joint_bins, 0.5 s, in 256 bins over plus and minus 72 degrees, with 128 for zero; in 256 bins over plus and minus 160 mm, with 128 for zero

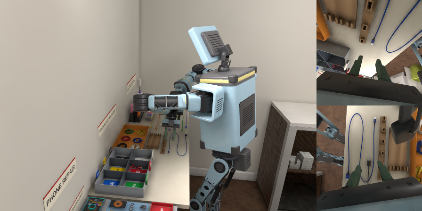R joints 105 9 -114 104 -77 48 129, 313 73 103, -20 32 -93, 68 73 11, 47. L joints 98 41 -115 135 -92 98 -138, 223 249 99, -25 44 -86, -81 -59 -6, 39. Torso joints 508. Base. Camera -604 1449 872, 57 -74 -35, -78 -62 3

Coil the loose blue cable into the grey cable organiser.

126 125 122 125 126 122 149 110 123 126 124 124 121 125 118 89 128 128 128 128
